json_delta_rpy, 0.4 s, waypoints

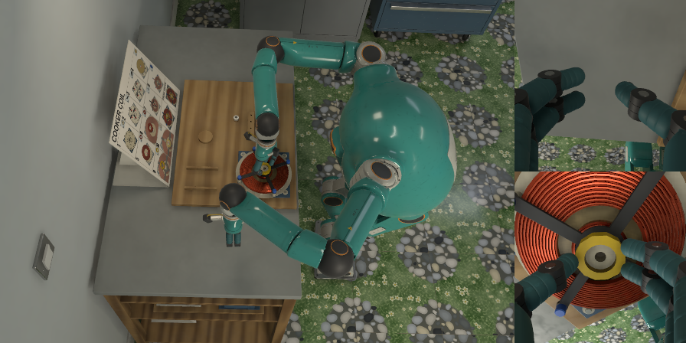R 396 80 70, -1 1 -100, -48 -88 0, 36, tips 0 -28 146, 12 25 146, -12 26 147. L 471 369 145, -1 0 -100, 12 -99 0, 26, tips 0 22 145, 12 -21 146, -12 -21 146. Base. Camera 410 985 1552, 0 -51 -86, -100 -8 4

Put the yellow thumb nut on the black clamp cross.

{"right": {"rotation": {"roll": -0.5, "pitch": 0.0, "yaw": -23.3}, "grip": 0.17, "thumb": {"thumb_x": 0.0, "thumb_y": 6.6, "thumb_z": -1.3}, "index": {"index_x": 0.0, "index_y": -4.4, "index_z": -0.9}, "middle": {"middle_x": 0.0, "middle_y": -4.3, "middle_z": -0.7}}, "left": {"position": {"x": 0.1, "y": 0.0, "z": 0.0}, "thumb": {"thumb_x": 0.0, "thumb_y": 0.1, "thumb_z": 0.0}, "index": {"index_x": 0.0, "index_y": 0.3, "index_z": -0.1}, "middle": {"middle_x": 0.0, "middle_y": 0.0, "middle_z": -0.2}}}
